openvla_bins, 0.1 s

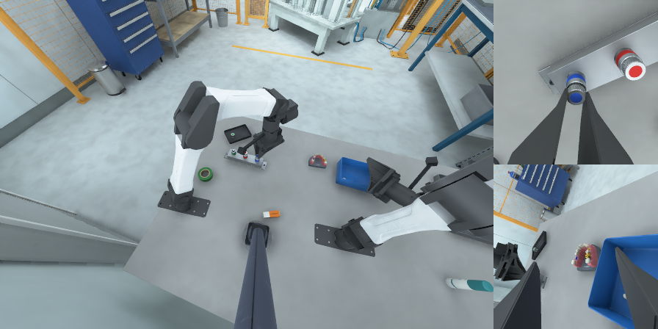R 454 -7 592, -50 -56 66, 70 19 69, 75. L 48 -39 689, 1 52 85, -53 -73 45, 17. Camera 1481, 0 -53 -85

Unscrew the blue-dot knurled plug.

128 128 128 128 128 128 255 128 128 128 127 105 93 44
